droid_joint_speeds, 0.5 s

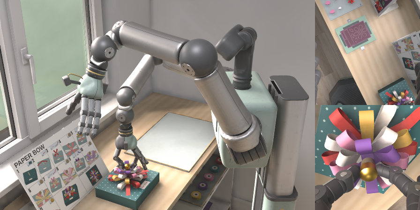R joints 103 40 -117 112 -63 4 -23, 478 -169 127, 0 11 -99, -100 -6 -1, 16, tips 0 -17 144, 23 85 142, 0 17 145, -23 78 145. L joints 155 14 -132 87 -79 37 -93, 588 197 551, 37 22 -90, 52 -85 0, 126, tips 0 76 145, 23 -74 147, 0 -74 147, -23 -74 147. Torso joints 730. Base. Camera 340 1322 1167, 0 -89 -45, -100 0 -1

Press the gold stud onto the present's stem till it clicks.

[-0.02, -0.01, 0.00, -0.02, 0.01, -0.01, -0.01, 0.99, 0.000, 0.007, -0.002, 0.000, 0.000, 0.000, 0.000, -0.007, -0.005, 0.000, 0.000, 0.000, 0.00, 0.00, 0.00, -0.01, 0.00, 0.00, 0.00, 0.00, 0.000, 0.000, 0.000, 0.000, 0.000, 0.000, 0.000, 0.000, 0.000, 0.000, 0.000, 0.000, 0.000, 0.000, 0.000, 0.000]
